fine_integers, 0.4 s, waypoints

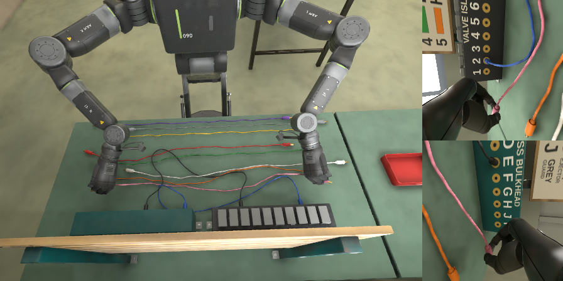R 577 -383 64, 19 -70 -69, 97 24 2, 2, tips 16 33 124, 16 57 125, 7 45 63, -10 41 57, -21 41 52. L 583 416 63, 30 66 -69, -92 40 -2, 2, tips 14 -34 124, 16 -58 125, 7 -44 64, -10 -41 57, -21 -41 52. Base. Camera 832 32 809, -50 -1 -87, 4 100 -3
57746,-38327,6439,14955,19046,-6209,250,1575,3337,12409,1594,5722,12498,675,4452,6344,-987,4105,5689,-2143,4071,5167,58315,41647,6344,-13222,20032,5441,157,1432,-3427,12384,1583,-5803,12505,676,-4365,6432,-1009,-4064,5747,-2136,-4067,5200,0,0,0

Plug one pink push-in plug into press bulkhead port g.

58247,-36821,8930,11645,20788,-4802,0,1691,4487,12062,1738,4728,12144,671,4494,6326,-1047,4128,5618,-2110,4074,5146,58972,36479,8767,-10268,21400,4141,0,1543,-4403,12075,1755,-4783,12148,675,-4464,6277,-994,-4188,5621,-2098,-4079,5136,-1,1,2
